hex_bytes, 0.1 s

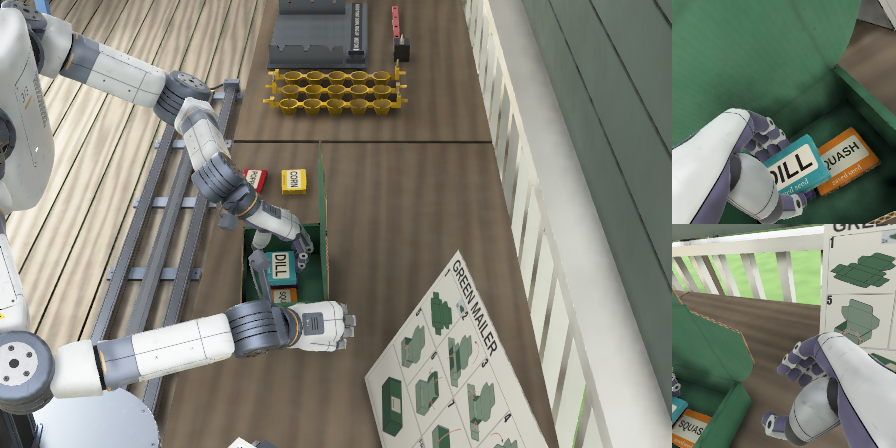R -46 1005 1101, -8 70 71, 99 -1 12, 46, tips 15 16 124, 21 77 125, 4 77 125, -12 77 121, -28 80 109. L -118 1064 1315, -1 100 0, -100 -1 -7, 51, tips 14 -12 124, 21 -78 125, 4 -78 126, -13 -78 121, -27 -73 109. Base. Camera 1135, -1 59 81, 100 1 0

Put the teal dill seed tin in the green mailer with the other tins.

7FC80680580080080085380080080080080080080080080080080080080080080080080388F800800800A0F800800800800800800800800800800800800800800800800800800
